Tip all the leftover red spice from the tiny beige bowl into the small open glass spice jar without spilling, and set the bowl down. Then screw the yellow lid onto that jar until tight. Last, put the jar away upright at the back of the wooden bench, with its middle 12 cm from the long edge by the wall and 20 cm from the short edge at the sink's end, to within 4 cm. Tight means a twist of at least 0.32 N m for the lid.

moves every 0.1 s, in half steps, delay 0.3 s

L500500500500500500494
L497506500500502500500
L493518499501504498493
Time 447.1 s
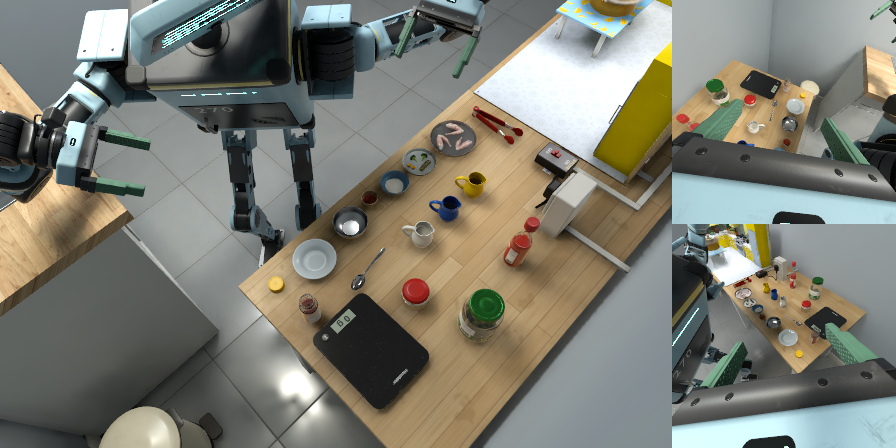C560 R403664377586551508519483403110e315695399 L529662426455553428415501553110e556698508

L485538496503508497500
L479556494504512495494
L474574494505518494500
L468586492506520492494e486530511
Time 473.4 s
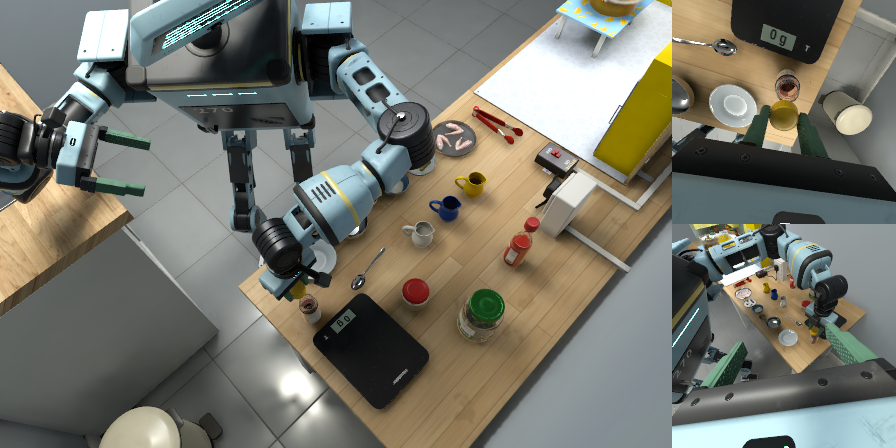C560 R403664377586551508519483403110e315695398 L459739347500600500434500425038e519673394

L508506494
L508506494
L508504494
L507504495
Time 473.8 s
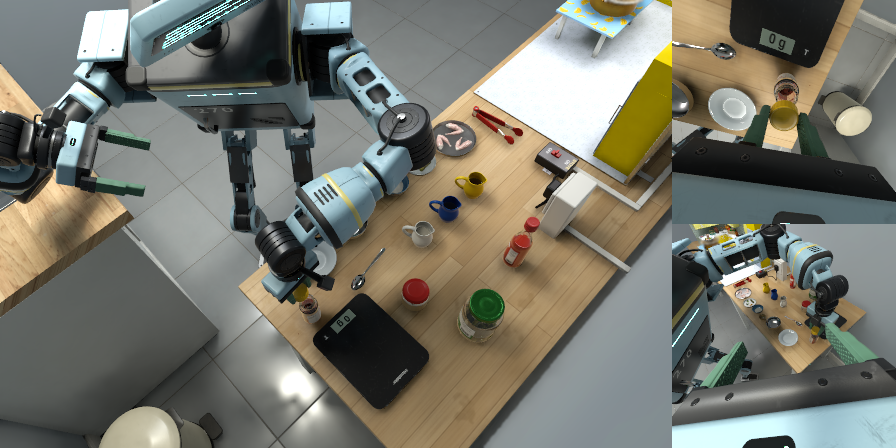C560 R403664377586551508519483403110e315695398 L460740345500600500434500425038e519674394

L507506495
L506506492
L506504492
L504506495
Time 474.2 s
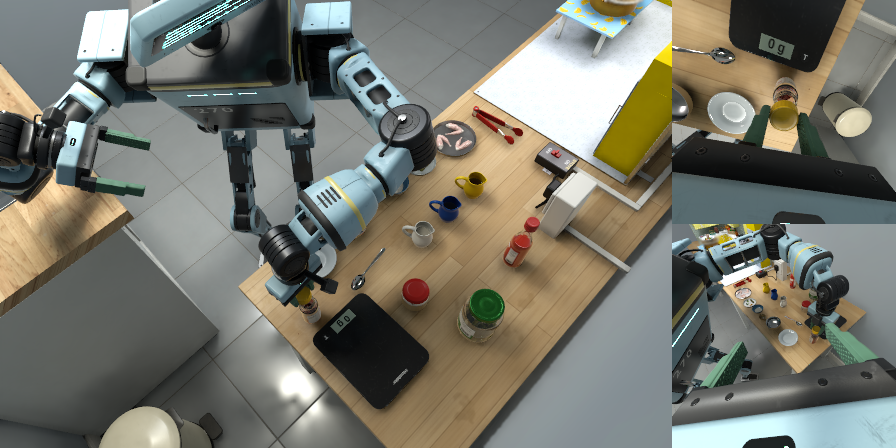C560 R403664377586551508519483403110e315695398 L462741344500600500434500425038e520674394

L503508497
L501508498
L500510500
L500510500
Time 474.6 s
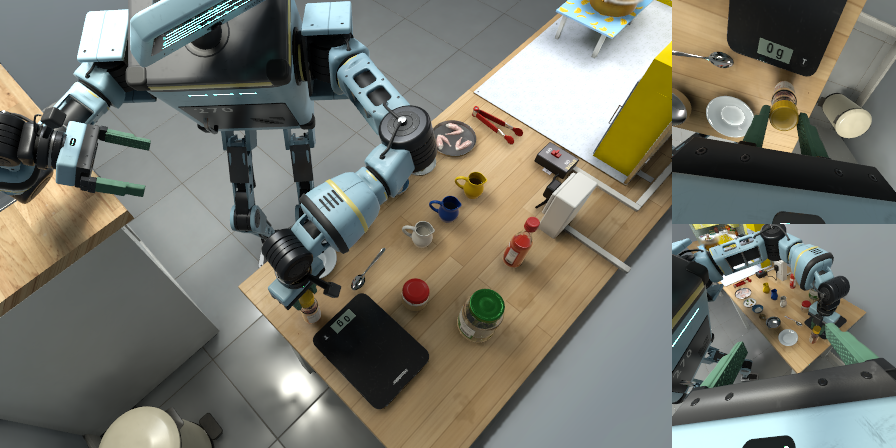C560 R403664377586551508519483403110e315695398 L463743343500600500434500425038e520675394

L500500500
hold
hold
hold
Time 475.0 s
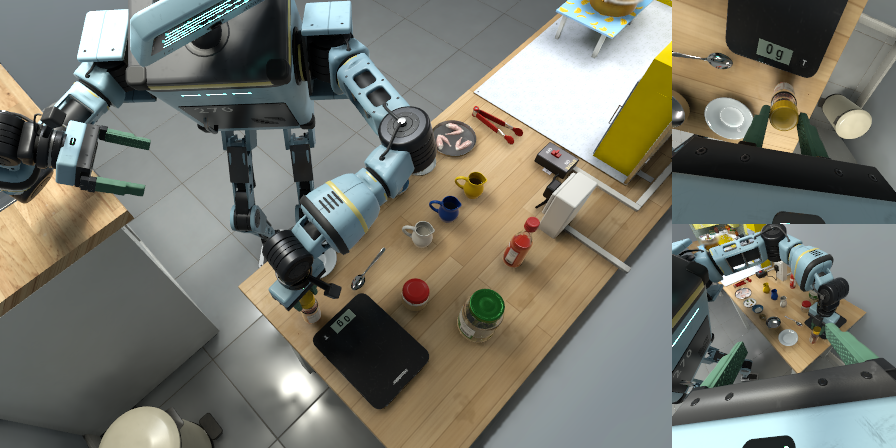C560 R403664377586551508519483403110e315695398 L463744343500600500434500425038e520676394

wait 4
L501500498
L501502498
L501506498
L500508500
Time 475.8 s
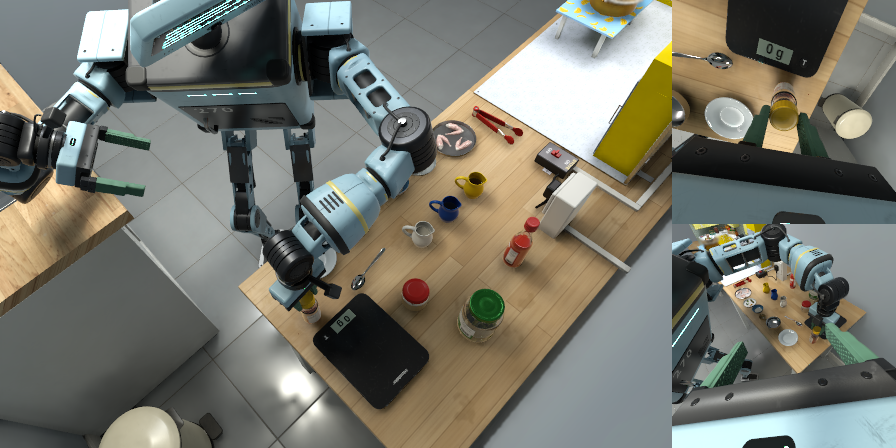C560 R403664377586551508519483403110e315695398 L463744343500600500434500425038e520676394

L500510500
L500510500
L500510500
L500508500
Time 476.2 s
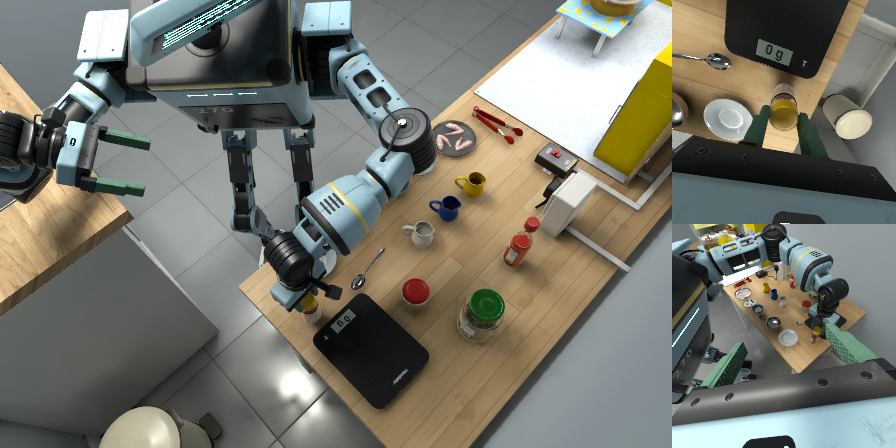C560 R403664377586551508519483403110e315695398 L463745342500600500434500425038e520677394

L500508500
L500510500
L500514500
L500500500
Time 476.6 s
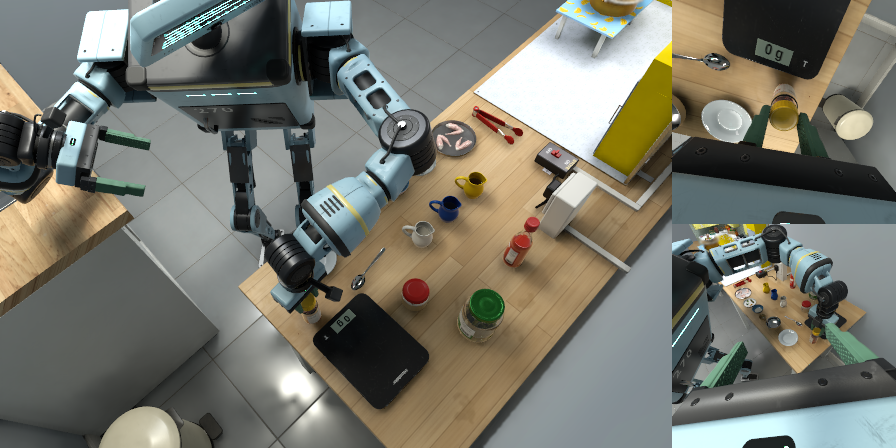C560 R403664377586551508519483403110e315695398 L464746342500600500434500425038e520677394

hold
hold
hold
hold
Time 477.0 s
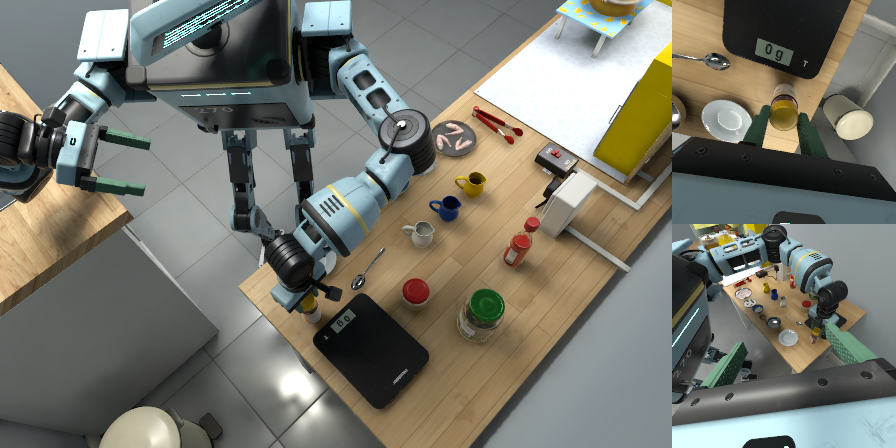C560 R403664377586551508519483403110e315696398 L463746342500600500434500425038e520678394

hold
L500502500500502500500
L500504500500526500500
L500506500500558500500
L502508501500574500500
L503508500501578498500
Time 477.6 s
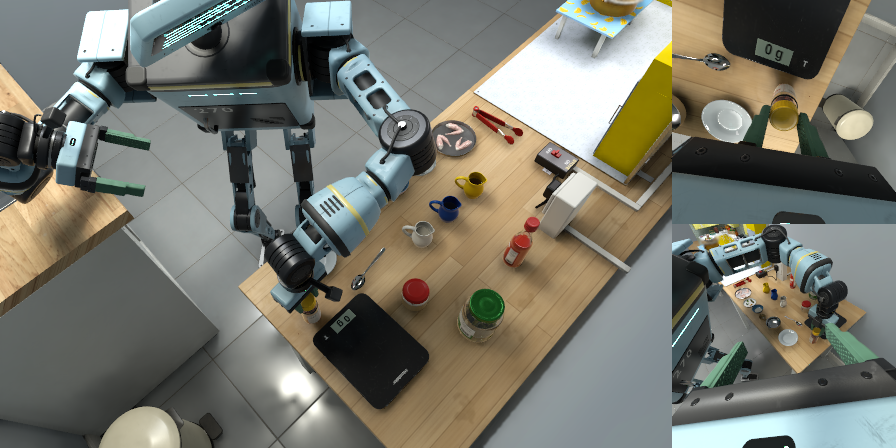C560 R403664377586551508519483403110e315695398 L463746342500600500433500425038e520678394

L503508500501580498500
L503508500501582498500
L504508501501580498500
L503508503501580498500
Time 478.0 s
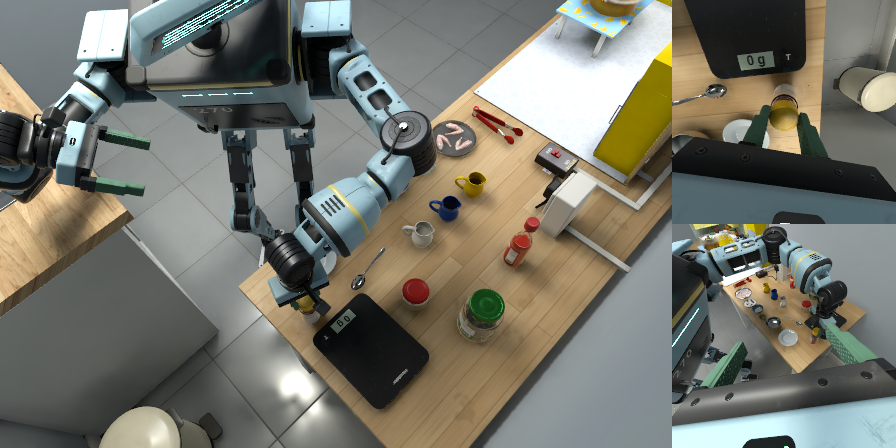C560 R403664377586551508519483403110e315695398 L463746342499600500406499465038e520679394

L503508500500582500500
L501508498502582501500
L500508500503580500500
L500508500501580498500
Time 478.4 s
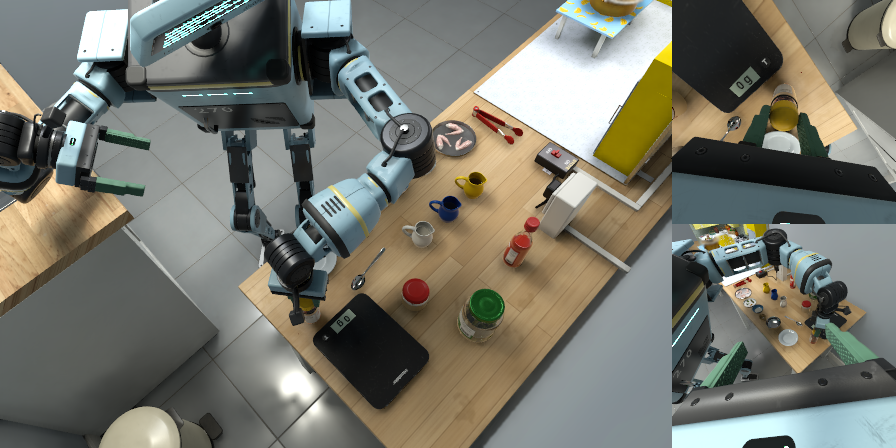C560 R403664377586551508519483403110e315695398 L463746342500600500403500524038e520680394

L502510501500580500500
L502508501502580501500
L502508501503580500500
L500508500503580500500
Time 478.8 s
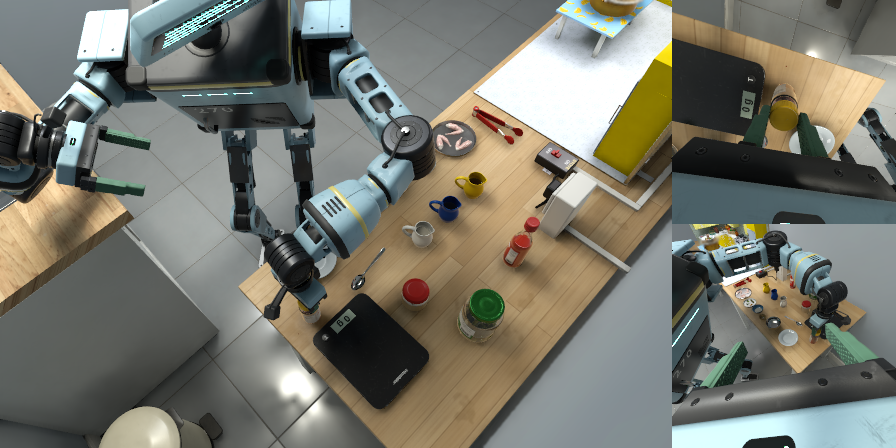C560 R403664377586551508519483403110e315695398 L463747342500600500433501575038e520682394

L500508503503580500500
L500508503503582500500
L500508503503582500500
L502508501503580500500
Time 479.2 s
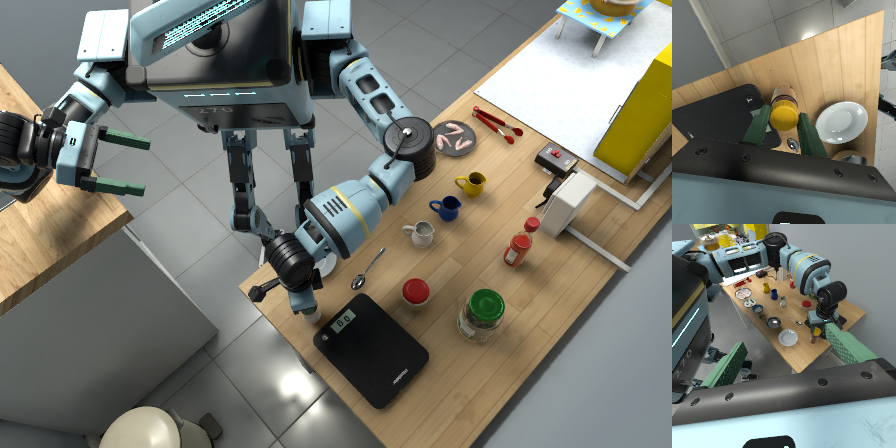C560 R403664377586551508519483403110e315695398 L464747342500600499479501598038e521683394

L502508501504580498500
L502508501504580498500
L500508503504580498500
L502508504503580500500
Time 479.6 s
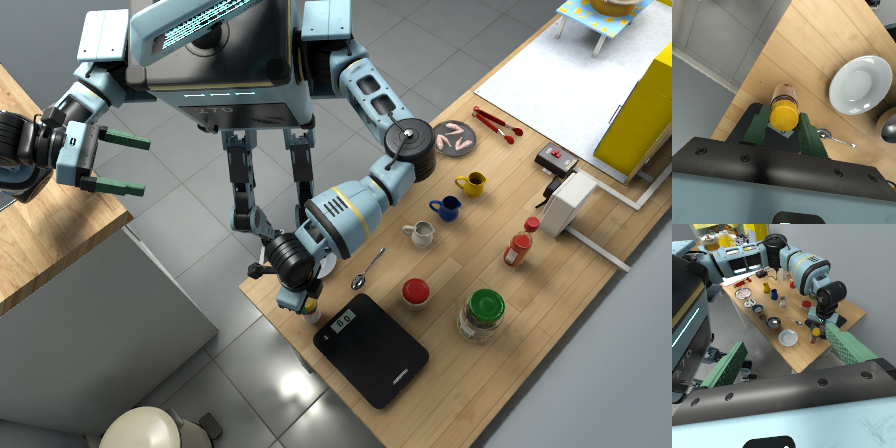C560 R403664377586551508519483403110e315695398 L463747342500600499537501593038e521684394

L502508504503580500500
L503508503504582498500
L502508501503578497500
L503508503503554497500
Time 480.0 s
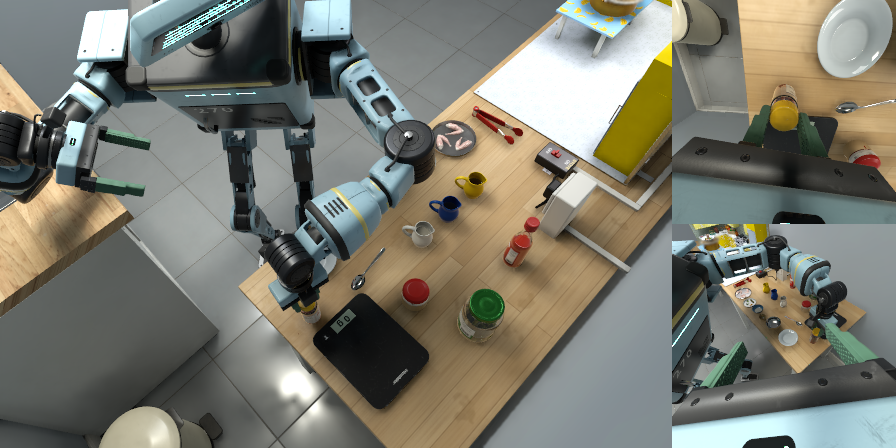C560 R403664377586551508519483403110e315695398 L463747342500600499583501556038e521685394

L503508503
hold
hold
L503498503503498500500
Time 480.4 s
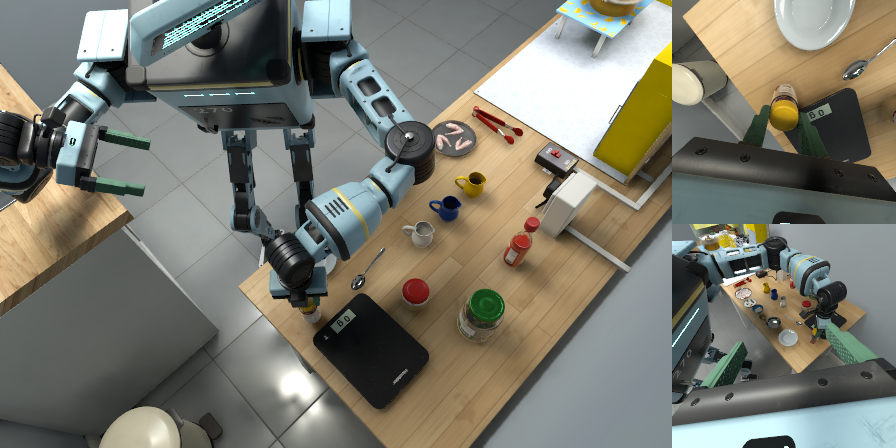C560 R403664377586551508519483403110e315695398 L463747342499600499600501500038e521686394

L503484503504496501500
L500460500505490504500
R500500500500500500496 L497444500506484505500
R504504498 L497444503509478508500
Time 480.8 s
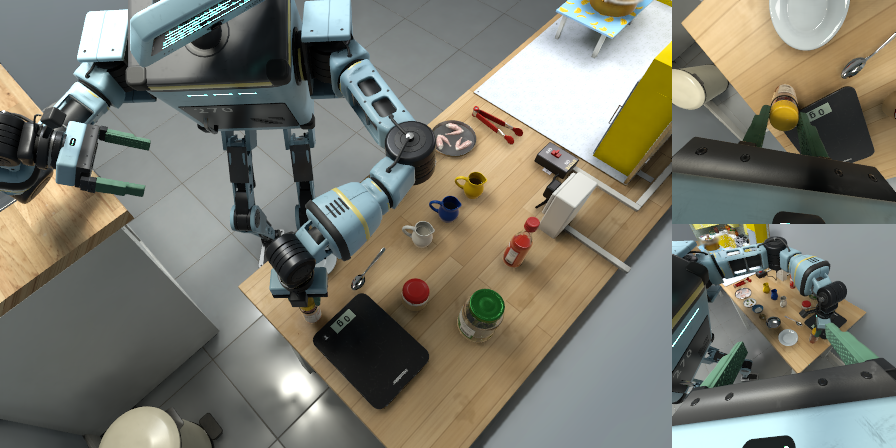C560 R403664377586551508519483403110e315695398 L464746343499600500600501499038e522686394

R511510493502502501495 L499454504511476509500
R521520487503504503500 L505462504510472510500
R530528483502506504496 L505470504511470512500
R539534478503508505500 L505474504513468513500e511492506
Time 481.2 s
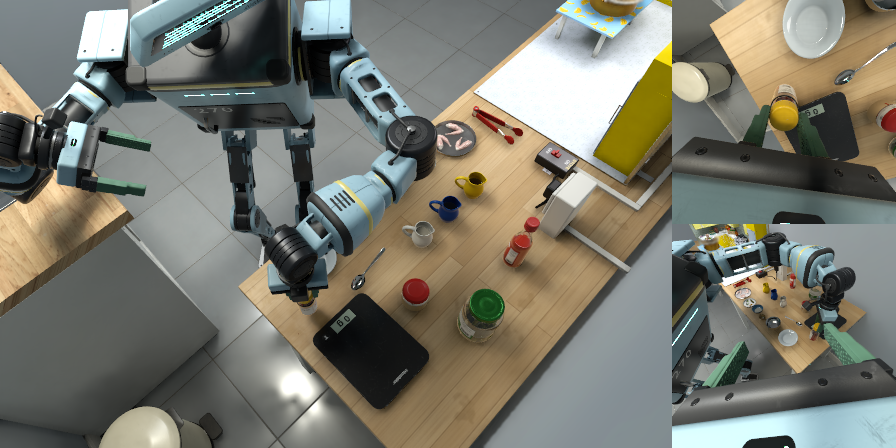C560 R403665376586551508519483403102e315696398 L463736343494600506599505513038e521682394

R546540473503508505495 L505474504513468513500e512490507
R548546470505510507500 L505474504511468512500
R549548468505510507496 L502474504511468512500
R551548467505510507500 L502474504513470513500
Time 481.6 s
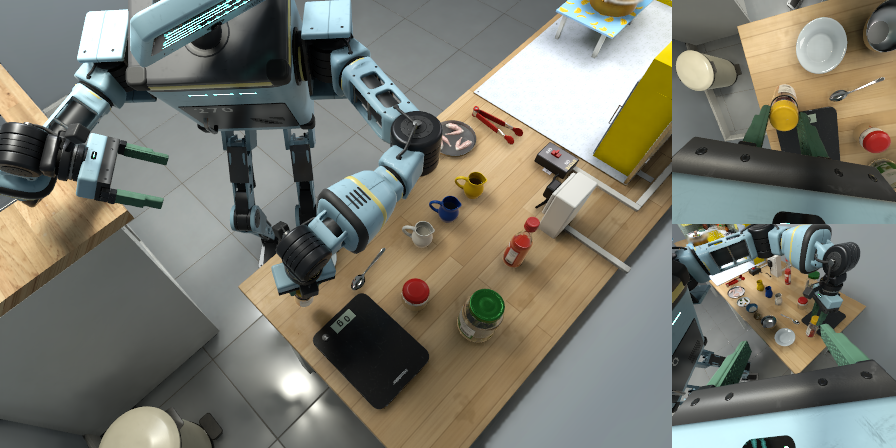C560 R410671372584553505515486402093e318697397 L464729344483598512593512536038e524681395

R551546469505510507496 L505474504513470513500
R551546469505512507500 L506474502511468512500
R551546469503510505496 L504474501512468510500
R551548469503510505500 L503474503513470513500
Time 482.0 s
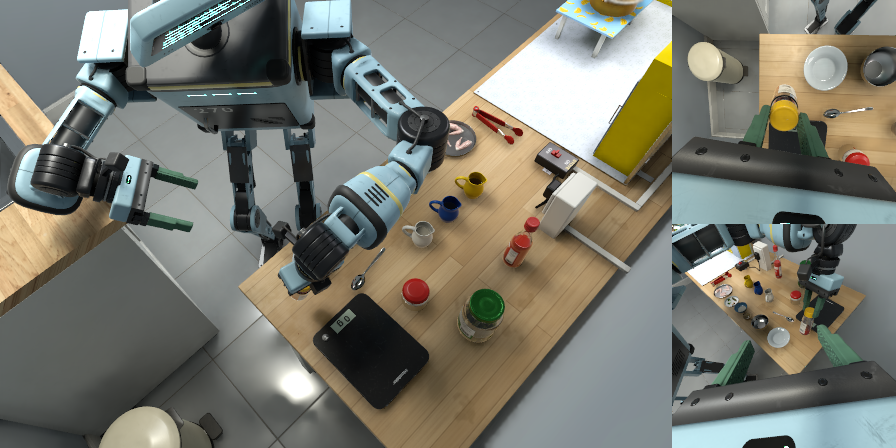C560 R420680366582557502510490401089e325699394 L465724344473595515582515555038e527680397

R549548468505510507495 L502474501513470513500
R551546469505510507500 L504474501513468513500
R551546469503510505500 L504472501511468512500
R549546468503510505500 L503474503511468512500
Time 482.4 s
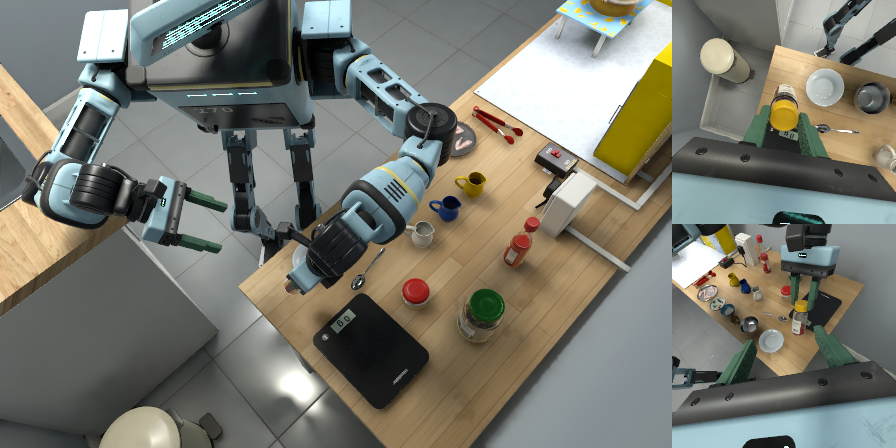C560 R433691358579561498502494400076e333700391 L466718345459590516563515576038e530680399

R547544471505510507500 L503474503513468513500
R540536476503510505500 L504474501513470513500
R531528481502508504500 L504476498511472512500
R521520486 L503480500509480508500e513490513
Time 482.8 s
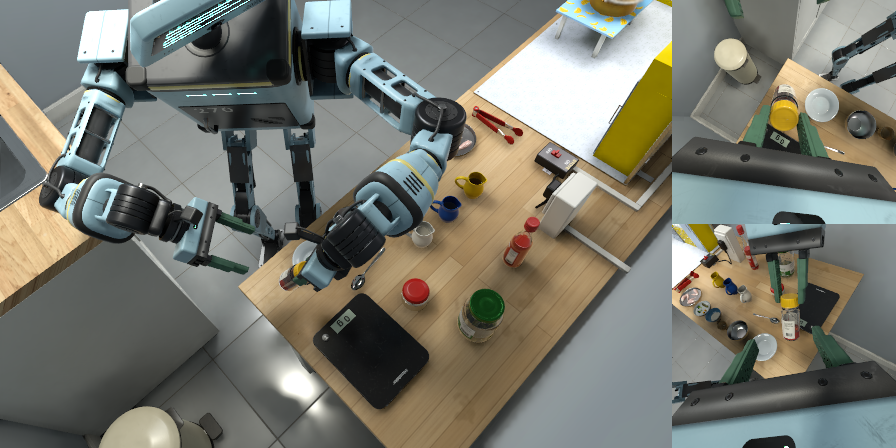C560 R444701351576565495495498400076e343702389 L467712345448584512542512590038e534680403

R513512490502504501500 L502488501506486505500
R507506495 L500494500
hold
hold
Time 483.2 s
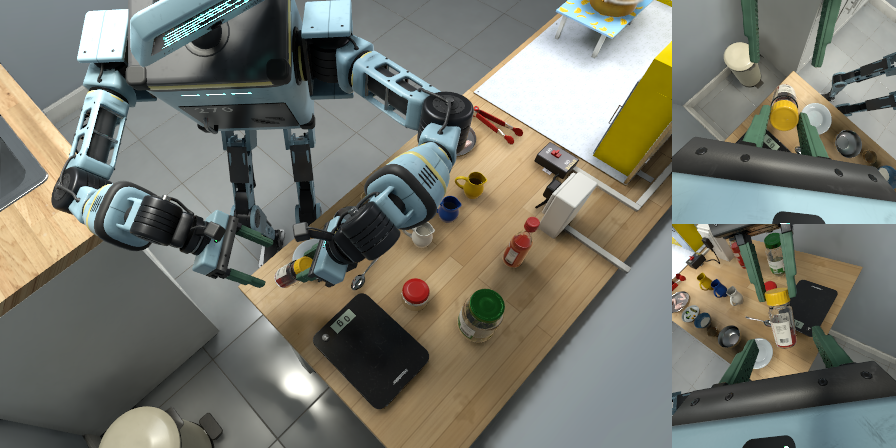C560 R450707348574567493490500400076e350702388 L467707345440580509524507597038e538679406

hold
hold
hold
hold
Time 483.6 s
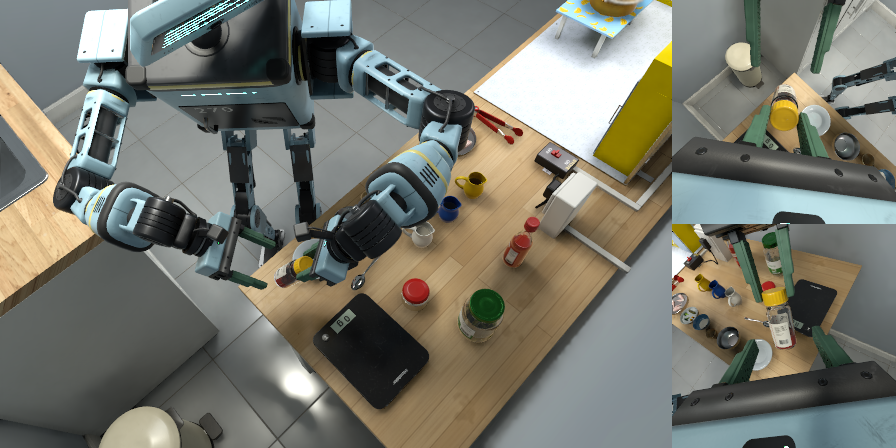C560 R451707347574567492489500401076e351702388 L467707345439579508522507597038e539679406

hold
R502502501
R510512500
R523522501500500500493
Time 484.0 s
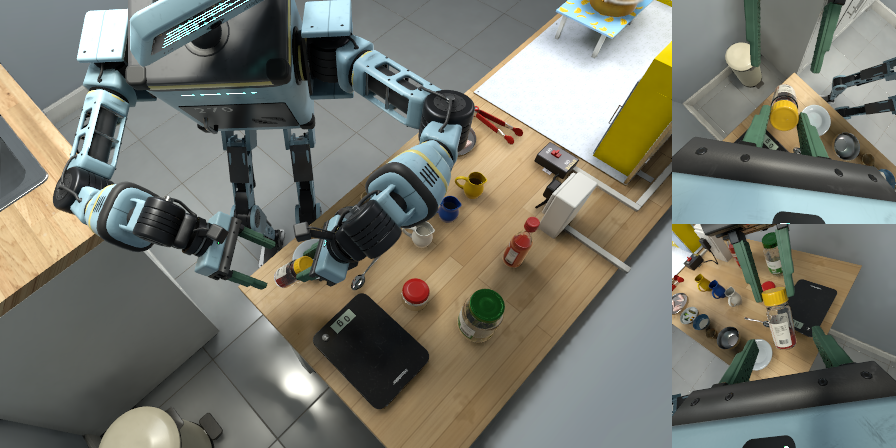C560 R451707347574567492489500401076e350702388 L467707345440579508522507597038e539679406

R538534500
R548540501500500500487
R546540501
R535532498
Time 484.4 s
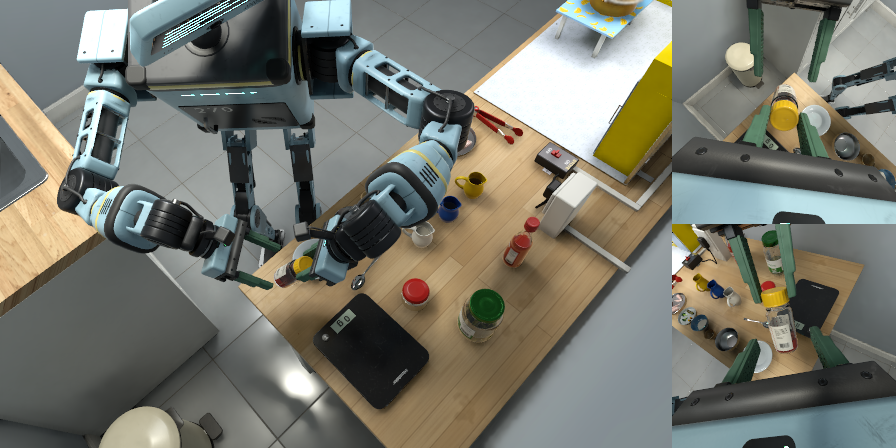C560 R454710347574567492489500401069e352703388 L467707345440579508522507597038e539679406

R524524499
R518516500
hold
hold
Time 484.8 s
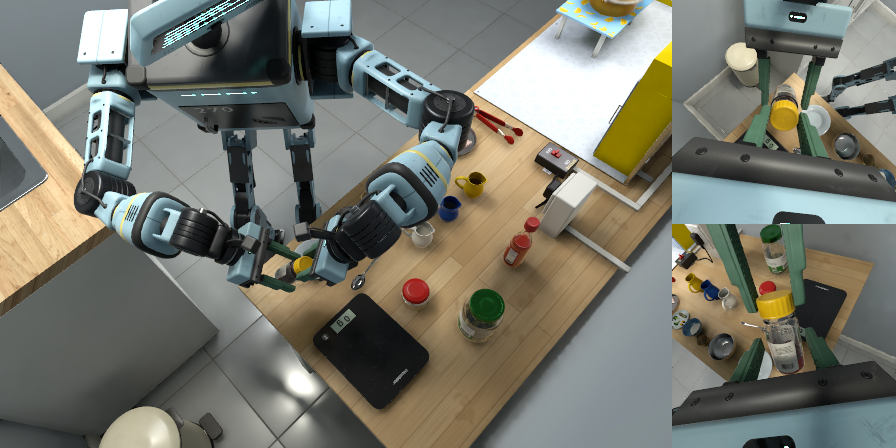C560 R463718347574567492489501401057e359705389 L467707345440579508522507597038e539679406

hold
R500500500500500500460
R500500500500500500460
R500500500500500500460
R500500503500498500460
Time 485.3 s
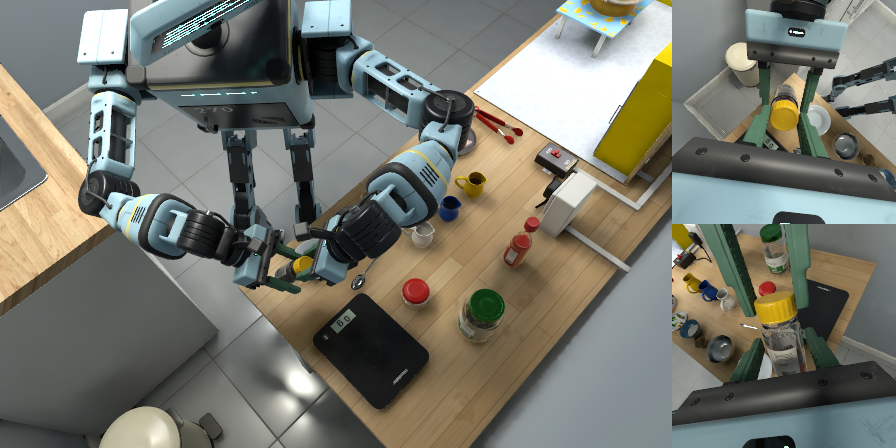C560 R465720347574567492489501401057e361706389 L467707345440579508522507597038e539679406

R500500503498498499490
R500500503497500500490
R500500503499500502490
hold
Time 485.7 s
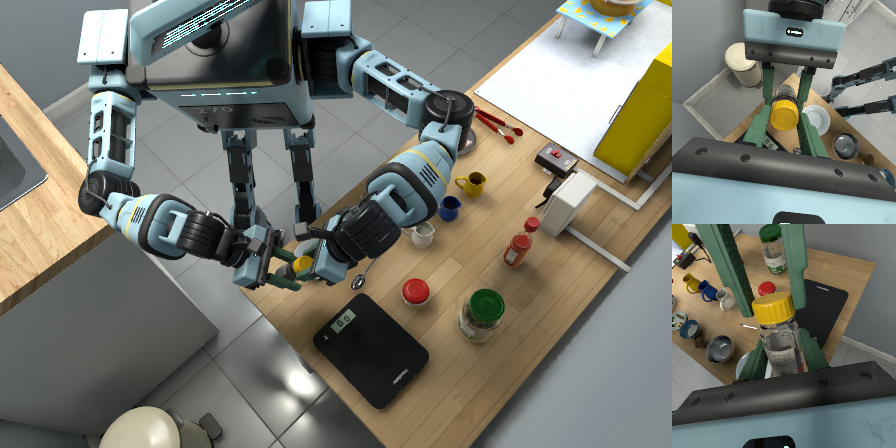C560 R464720347574567492489501401042e362706389 L467707345439579508522507597038e539679406

hold
hold
hold
hold
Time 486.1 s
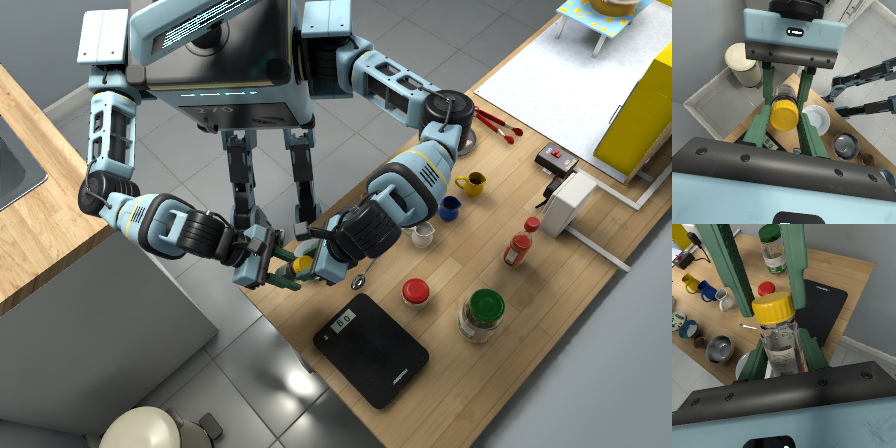C560 R464720347574567492489500401042e361706389 L467707345439579508522507597038e539679406

L501498498479526504500
L501500498458552507500
L501500498451564506500
R500500503500498500500 L501500498451564506500
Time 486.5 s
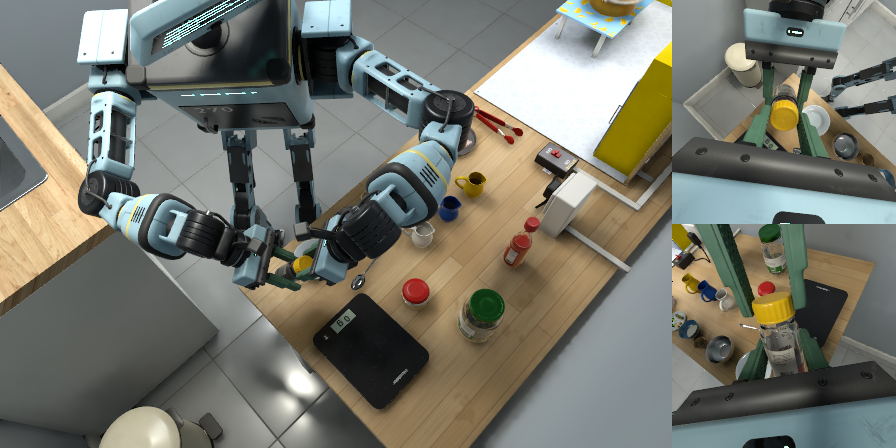C560 R464720347574567492489500401042e361706389 L467707345439579508522507597038e539679406

L500500497451564506500
L501500498451564506500
L501500498457556506500
L501498498463548504500e498502499
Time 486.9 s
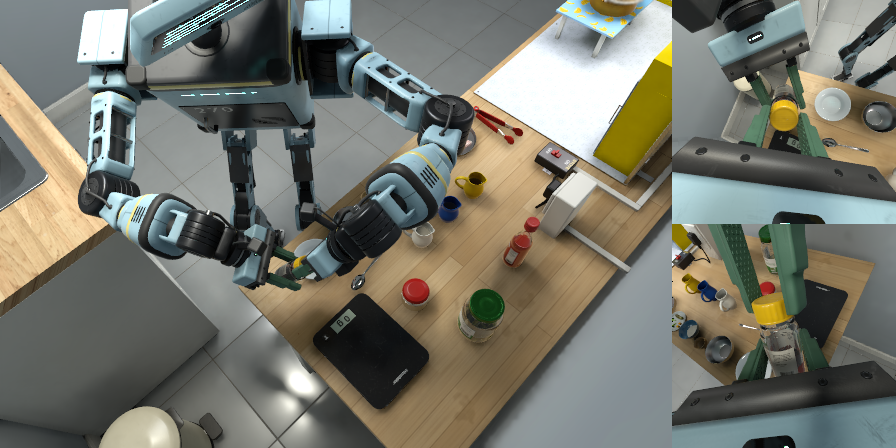C560 R465720347574567492489500401042e361706389 L467707346439579508558537572038e539682406

L498498499472538503500
L498498499479528504500
R502502504 L498498499485522503500
L500498497487516503500
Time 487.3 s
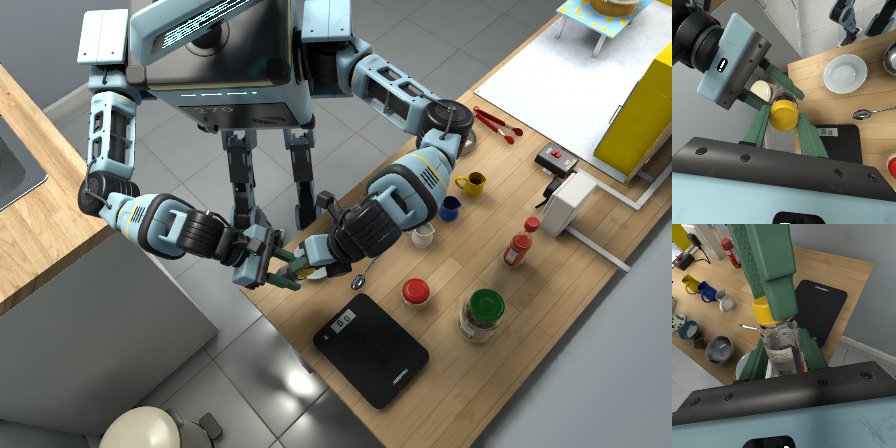C560 R464720347574567491488500401041e361706389 L468707345439579508577556529038e538684406

L498498499492510501500
hold
hold
hold
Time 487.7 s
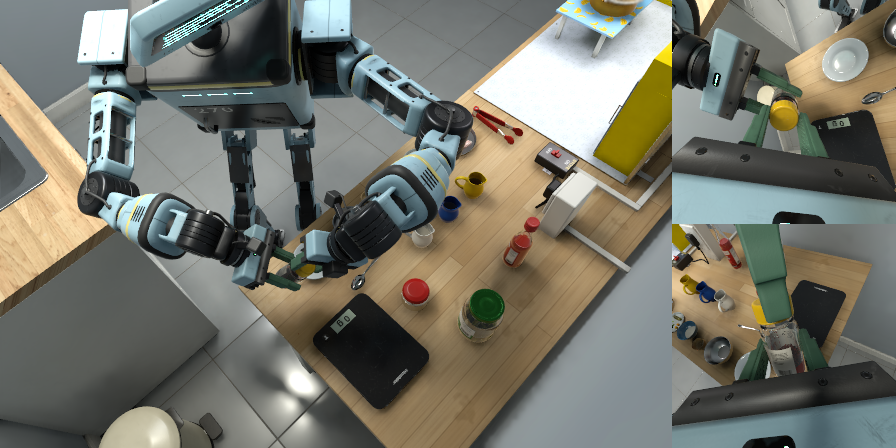C560 R464720347574567490487500401041e361706389 L468707345439579508579560511038e538685405

L498498499496502502518
hold
hold
L500500500498502499500
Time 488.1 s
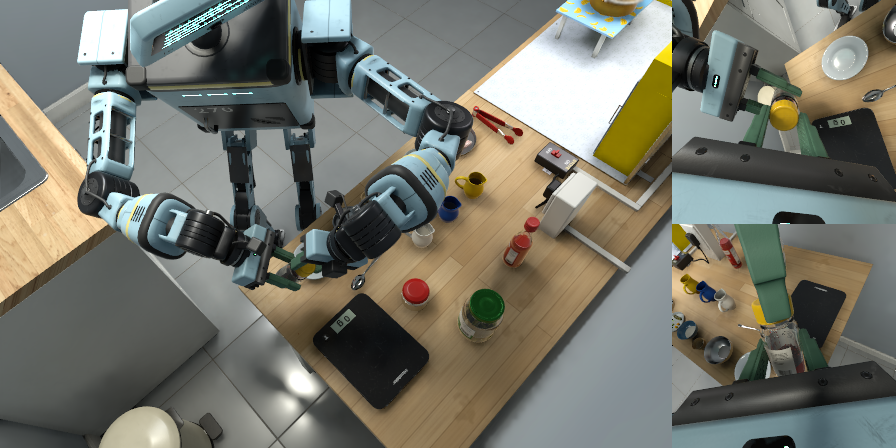C560 R464720347574567491488500401041e361706389 L468707345439579508580560510038e538685405

L500500500513484497500
L500500500538450495500
L500500500556426492500
L500500500562418491500e503480505
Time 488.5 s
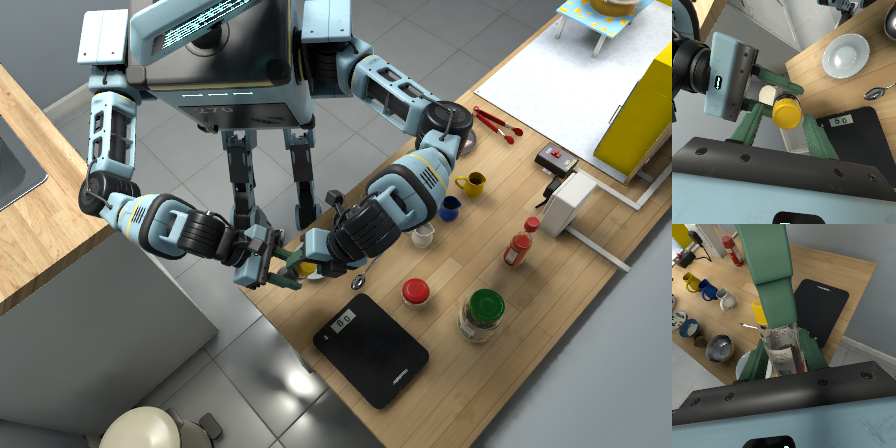C560 R465720347574567492490500401041e362706389 L467707345439579508579560508056e538685405

L500500500562418491500
L500498500560418493500
L500500500560418493500
L502500501562418491500
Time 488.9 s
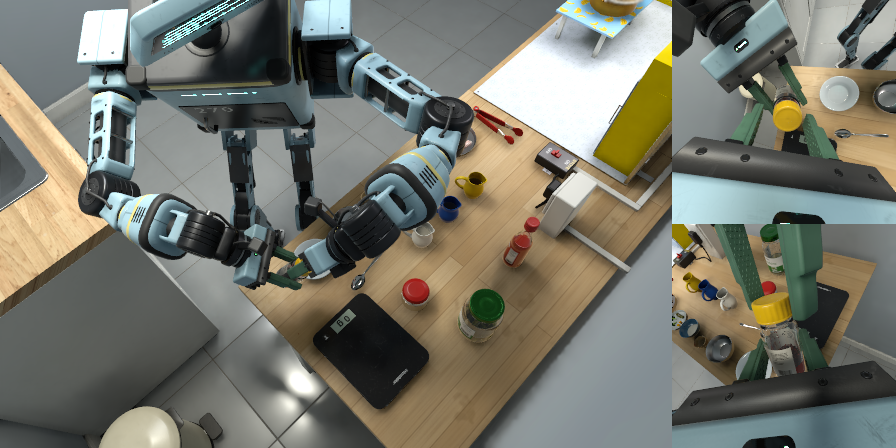C560 R465720347574567492489500401041e362706389 L467707345440579508560539570056e538682406

L500500500562418491500e502480504
L500500500560418493500
L500500500548434498500
L498500499522458508500
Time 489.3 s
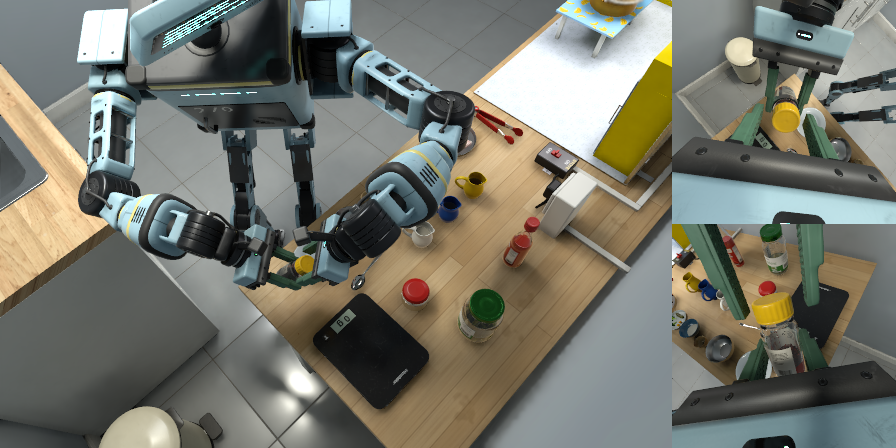C560 R465720347574567492489500401041e361706389 L467707345440579508506495600056e539679406

L497502500504474514500
L497500500498476519500
L496500499497476523500
L496502499497476523500
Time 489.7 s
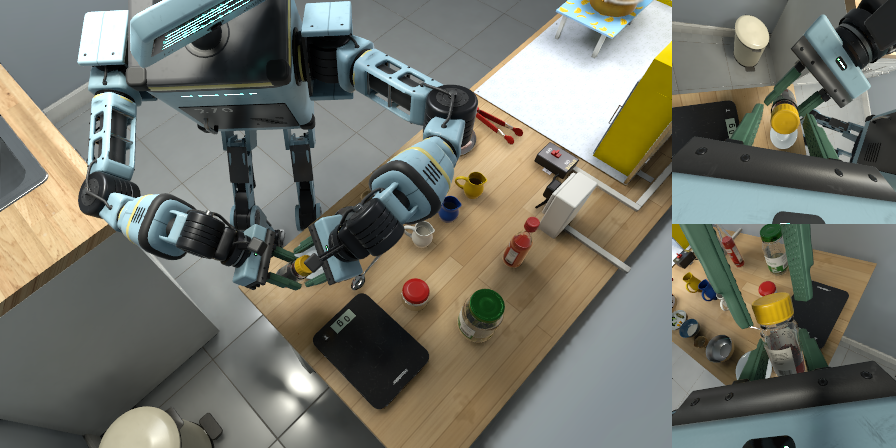C560 R465720347574567492489500401041e362706389 L467707345435576503467468589056e541678408

L497500497498474522500
L497500497498474522500
L497500497496474520500e525508533
L498500499496476520500
